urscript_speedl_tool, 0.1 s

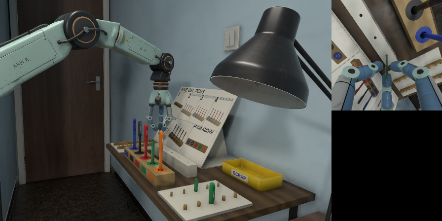R -19 197 974, -1 100 0, -82 -1 57, 16, tips 0 -16 147, 14 8 147, -14 8 147. Base. Camera 309, 0 13 99, 100 -2 0

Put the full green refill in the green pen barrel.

speedl(in_tool([0.000, 0.000, 0.000, 0.00, 0.00, 0.00]), a=5)
rq_move(242)
set_thumb([0.000, 0.025, 0.000])
set_index([-0.020, -0.015, 0.000])
set_middle([0.020, -0.015, 0.000])
set_base([0.000, 0.000, 0.00])
